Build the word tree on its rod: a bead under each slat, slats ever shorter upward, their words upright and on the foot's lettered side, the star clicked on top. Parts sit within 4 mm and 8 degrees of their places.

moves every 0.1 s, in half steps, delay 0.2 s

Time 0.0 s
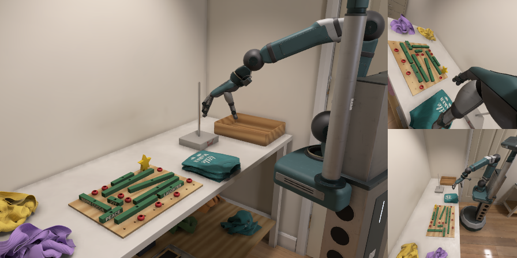C519 R526586539500600499404500529096t515488623i521606624m504606625e636507512

hold
Rm500498500
Ri498500500m500481499
Ri496500500m500456485
Ri495500500m501445462
Rm502459456
Ri498500500m502483469
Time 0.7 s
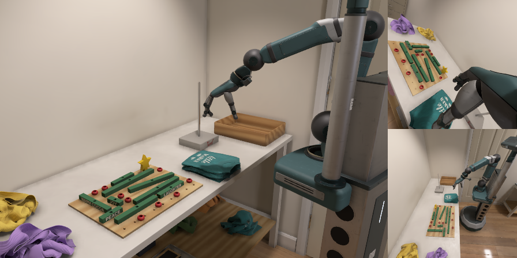C519 R526586539500600499404500529080t515488623i517606624m504561609e636507512

hold
Rm500499494
Rm500500496
R500494500m500500497
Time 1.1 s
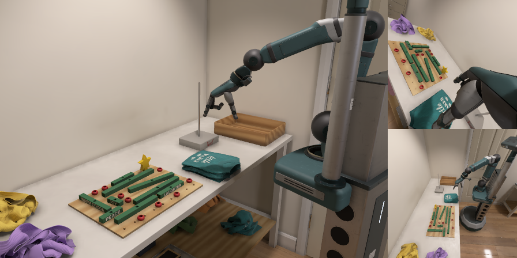C519 R526586539500600499404500529072t515488623i516605624m506544577e636507512

R500480500e500482500
R500464500e500464500
R500454500e500454500
R500456500e500456500
